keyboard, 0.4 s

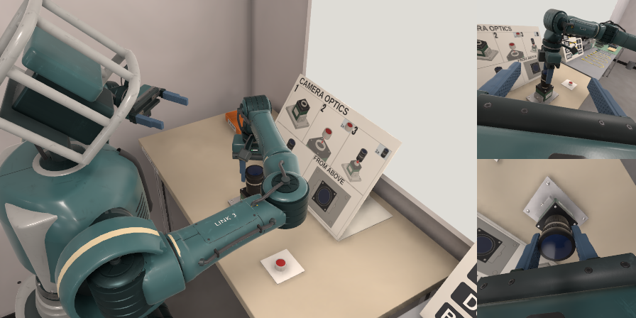R 31 727 878, 0 100 0, -99 0 11, 49. L -183 574 960, 90 7 -42, -43 4 -90, 110. Base. Camera 854, -1 60 80, 100 2 0

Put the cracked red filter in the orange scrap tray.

R> d7 r32 s10 e4 x11 L> d37 f11 w3 q1 j3 x43
